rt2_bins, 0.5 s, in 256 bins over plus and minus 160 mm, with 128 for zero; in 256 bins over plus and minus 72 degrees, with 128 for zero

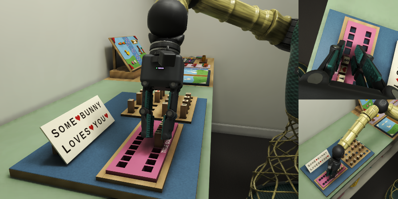R 781 296 844, 16 39 -90, 91 -42 -2, 26. Camera 866 703 1036, -16 -94 -30, -99 16 1

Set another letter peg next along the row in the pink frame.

0 132 105 166 128 128 128 195
